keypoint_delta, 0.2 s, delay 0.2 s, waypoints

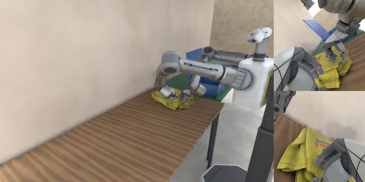R 390 669 1439, -14 95 29, -43 -32 84, 28, tips 15 28 135, 25 73 136, 6 73 135, -12 74 131. L 276 609 1323, 15 91 40, -31 42 -85, 30, tips 15 -28 134, 25 -74 135, 6 -74 136, -12 -74 131. Base. Camera 741, -1 36 93, 100 2 0

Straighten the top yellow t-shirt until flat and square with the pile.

R505493510513502471512517464t500500500i501500500m500501500r500500500 L501500501497502494499498502t500501500m500500500 B500499500
